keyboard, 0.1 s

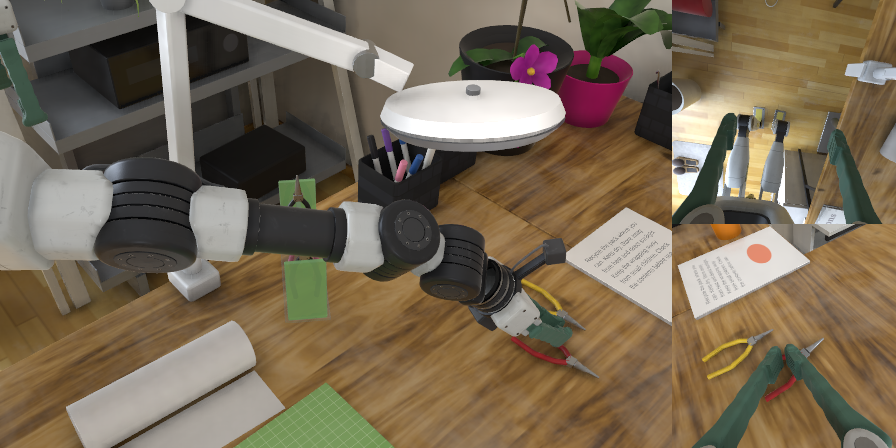R 306 739 647, 68 71 18, 29 -3 -96, 4. L -485 510 910, 0 100 0, 65 0 -76, 124. Camera 783, 0 64 77, 100 1 0

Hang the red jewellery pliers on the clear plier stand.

R> z3
